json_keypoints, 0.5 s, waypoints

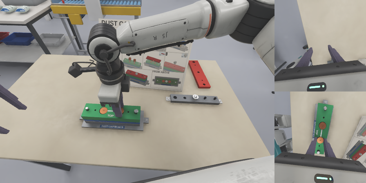R 381 12 83, 0 0 -100, 97 -24 0, 30. L 380 339 131, 0 0 -100, 97 -24 0, 70. Base. Camera 145 -13 467, 62 -11 -77, -18 -98 0
{"right": {"points": [381.5, 11.8, 202.8, 356.9, 17.6, 82.9, 405.0, 5.8, 82.7]}, "left": {"points": [379.9, 339.7, 251.2, 423.5, 328.6, 131.3, 336.5, 350.0, 131.1]}, "base": [0.0, 0.0, 0.000]}

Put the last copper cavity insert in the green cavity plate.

{"right": {"points": [381.1, 11.7, 200.2, 350.0, 19.1, 80.3, 411.7, 4.1, 80.2]}, "left": {"points": [379.8, 339.7, 251.2, 423.4, 328.6, 131.3, 336.5, 350.0, 131.1]}, "base": [-0.2, 0.0, 0.000]}
